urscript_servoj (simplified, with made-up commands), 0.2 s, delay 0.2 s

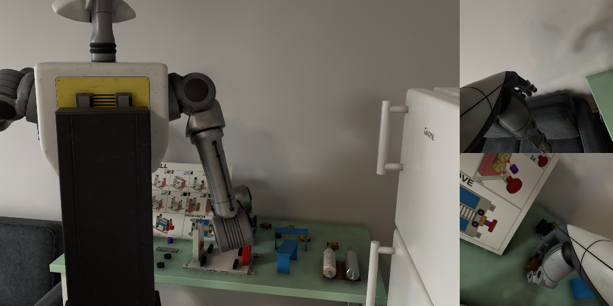R joints -20 13 4 109 -5 -57 33, 383 -470 17, 0 0 -100, 84 -55 0, 25, tips 15 29 134, 25 70 136, 7 71 135, -11 70 131. L joints 41 45 -27 124 38 -102 53, 629 242 400, 0 0 -100, -100 0 0, 104, tips 9 10 133, 25 -112 135, 7 -113 135, -11 -113 131. Torso joints 923. Base. Camera -1188 -37 707, 95 -23 -21, -23 -97 1
right: servoj([-0.3559, 0.2223, 0.0765, 1.9006, -0.0795, -0.9987, 0.5761])
right: rq_move(193)
right: set_thumb([0.015, 0.029, 0.134])
right: set_index([0.025, 0.070, 0.136])
right: set_middle([0.007, 0.071, 0.135])
right: set_ring([-0.011, 0.070, 0.131])
left: servoj([0.7077, 0.7809, -0.4648, 2.1635, 0.6673, -1.7760, 0.9172])
left: rq_move(0)
left: set_thumb([0.009, 0.010, 0.133])
left: set_index([0.025, -0.112, 0.135])
left: set_middle([0.007, -0.113, 0.135])
left: set_ring([-0.011, -0.113, 0.131])
set_torso([0.923])
set_base([0.000, 0.000, 0.0000])

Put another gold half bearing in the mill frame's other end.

right: servoj([-0.3602, 0.2285, 0.0763, 1.9230, -0.0713, -1.0159, 0.5722])
right: rq_move(236)
right: set_thumb([0.017, 0.050, 0.128])
right: set_index([0.024, 0.060, 0.132])
right: set_middle([0.007, 0.065, 0.133])
right: set_ring([-0.011, 0.065, 0.131])
set_base([0.000, 0.000, 0.0003])
